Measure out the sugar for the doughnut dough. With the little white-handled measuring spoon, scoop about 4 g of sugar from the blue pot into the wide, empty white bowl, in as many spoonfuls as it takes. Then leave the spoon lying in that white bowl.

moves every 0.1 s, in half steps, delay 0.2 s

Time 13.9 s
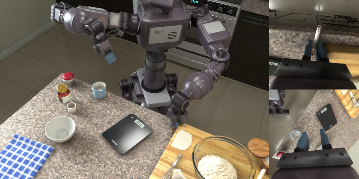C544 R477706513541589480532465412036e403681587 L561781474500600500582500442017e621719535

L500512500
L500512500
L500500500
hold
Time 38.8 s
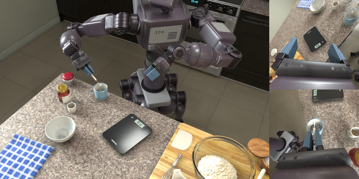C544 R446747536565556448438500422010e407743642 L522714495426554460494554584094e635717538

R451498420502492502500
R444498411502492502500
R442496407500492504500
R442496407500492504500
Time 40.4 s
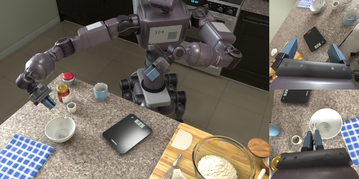C544 R406750472570563465455500411010e406727568 L522714495426554460494554584094e635717538

R484520477537534487500
R489510485550550477500
R495506492560560471500
R498502496565566468500
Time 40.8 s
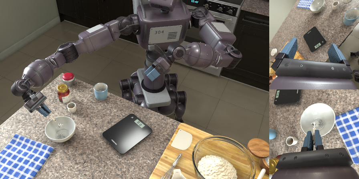C544 R401756465568566467445515418010e413726556 L522714495426554460494554584094e635717538

R498502498569568466500
R498502498569568464500
R498502498569570464500
R498502498569570464500
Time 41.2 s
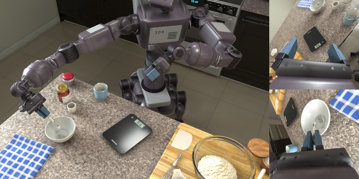C544 R400757464567567467426558466010e414724554 L522714495426554460494554584094e635717538

R496502498569568464500
R498502500569568464500
R498502500567568466500
R496502502563562468500
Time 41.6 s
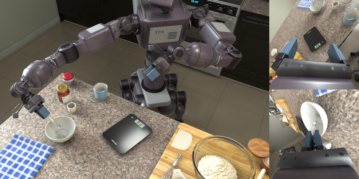C544 R399757464567566466444575534010e415723552 L522714495426554460494554584094e635717538

R498500502550548475500
R502500500531530485500
R502496500502500500500
R502488502477472514500
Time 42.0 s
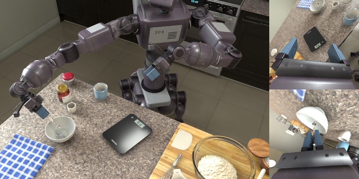C544 R399757464567566467484557580010e415722552 L522714495426554460494554584094e635717538

R506484501456450526500
R508482501443438533500
R508482503437430536500
R508480503437428538500
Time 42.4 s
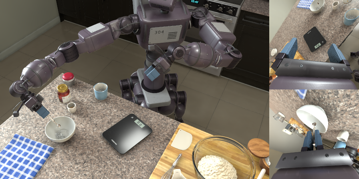C544 R400755464567568468469564570010e414721553 L522714495426554460494554584094e635717538

R510480505437428538500
R511480507437430536500
R511484507441436533500
R508484505448444529500e490504519
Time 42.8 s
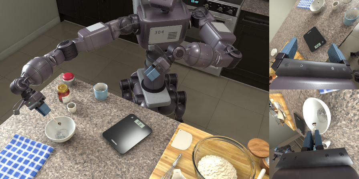C544 R402752465564571470429569512010e412720555 L522715495426554460494554584094e635717538

R507490505464458521500
R504494504477472512500
R500498502489486507500
R500498500496496502500
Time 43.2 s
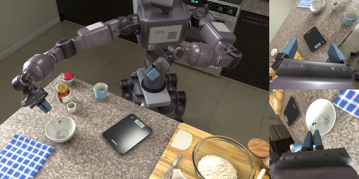C544 R404748466562572469423549459010e410720559 L522714495426554460494554584094e635716538

R500500500
hold
R500502500500500500500
R502504498496496500500
R504508496492492503500
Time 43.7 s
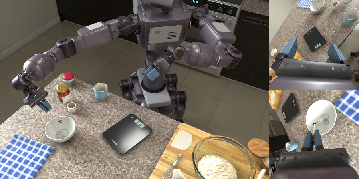C544 R404748466562573469424544452010e410720560 L522714495426554460494554584094e635717538

R505514492484486503500
R507520489478482504500
R509526487476478504500
R511526487474476506500
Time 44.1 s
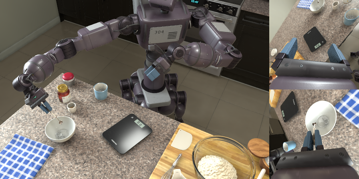C544 R404750466562572469426540446010e410722559 L522714495426554460494554584094e635717538

R511526487472476506500
R509526487472476506500
R509528485474476506500
R509528485474476506500
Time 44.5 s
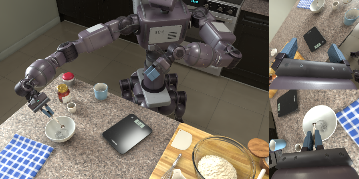C544 R406755463565568466436526428010e412726557 L522715495426554460494554584094e635717538

R509526485474476506500
R507524489476478504500
R505522492484484503500
R503522494492492503500
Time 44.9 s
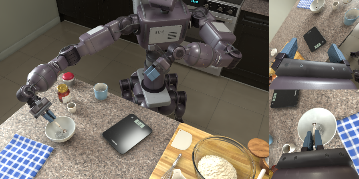C544 R408761460568564465449508415010e415730553 L522715495426554460494554584094e635717538

R502516496
R500514500498500500500
R498510500
R500508500
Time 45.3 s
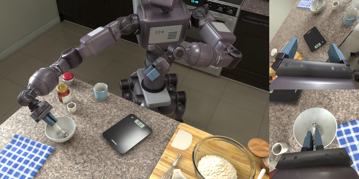C544 R409765459570563465455500411010e418731550 L522714495426554460494554584094e635717538

hold
hold
hold
hold
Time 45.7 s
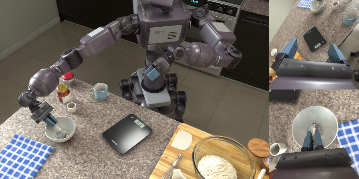C544 R409766459570562465455500411010e418732551 L522715495426554460494554584094e635717538

hold
R500500500500500500515
hold
hold
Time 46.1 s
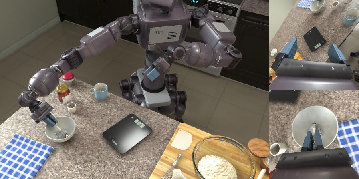C544 R409766459570562465455500411010e418732551 L522714495426554460494554584094e635717538

hold
hold
hold
R498498500
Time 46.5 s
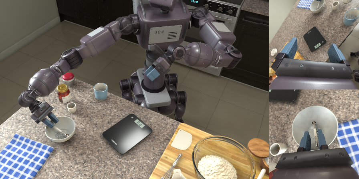C544 R409766459570562465455500411025e418732551 L522714495426554460494554584094e635717538

R496494502
R492488505
R487478507
R481468510
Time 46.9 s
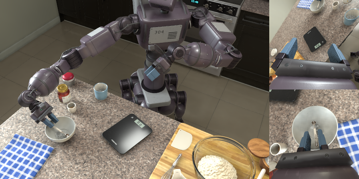C544 R409766459570562465455500411025e418732551 L522715495426554460494554584094e635717538

R475454512
R473442514500500500540
R475430514500500500540
R477422514500500500540
